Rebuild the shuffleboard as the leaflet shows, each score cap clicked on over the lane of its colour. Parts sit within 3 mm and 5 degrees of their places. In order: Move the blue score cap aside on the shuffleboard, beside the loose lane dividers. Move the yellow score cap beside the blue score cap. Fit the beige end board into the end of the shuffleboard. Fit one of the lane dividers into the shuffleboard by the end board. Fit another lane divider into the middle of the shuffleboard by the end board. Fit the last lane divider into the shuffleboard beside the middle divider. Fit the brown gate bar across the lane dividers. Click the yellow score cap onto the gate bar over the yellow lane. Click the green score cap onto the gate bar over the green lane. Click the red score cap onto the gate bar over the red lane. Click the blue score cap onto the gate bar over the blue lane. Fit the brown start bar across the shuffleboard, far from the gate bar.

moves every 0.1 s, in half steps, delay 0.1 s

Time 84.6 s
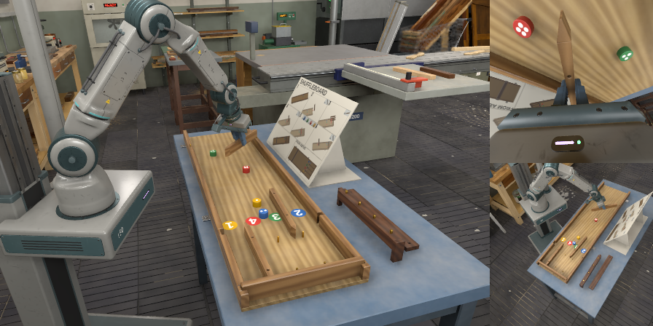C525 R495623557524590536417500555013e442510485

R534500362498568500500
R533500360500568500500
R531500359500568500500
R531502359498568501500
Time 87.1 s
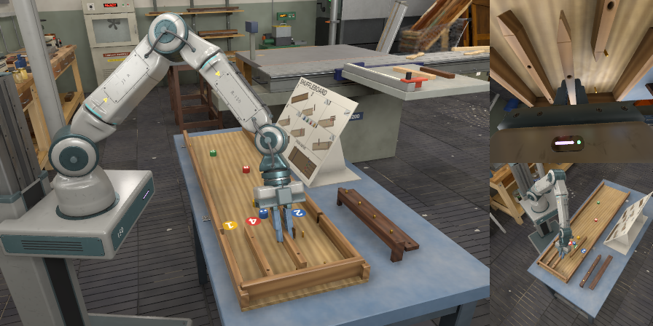C525 R521630422511591460596500526013e457522483

hold
R498502500
R498506501499500498500
R498510501
R500510502
R500512500
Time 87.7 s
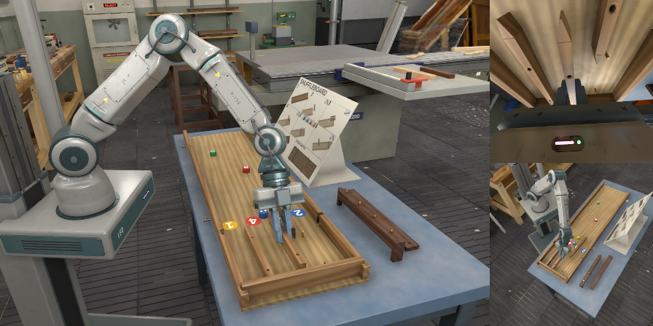C525 R521631423512590459596499527013e457522484

R500512500
R500512500
R500512502
R500514502
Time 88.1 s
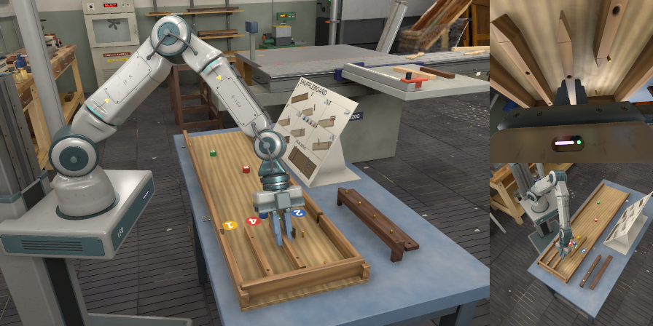C525 R521633422512590459596499526013e458524484

R500512502
R500512502
R500512502
R500510502
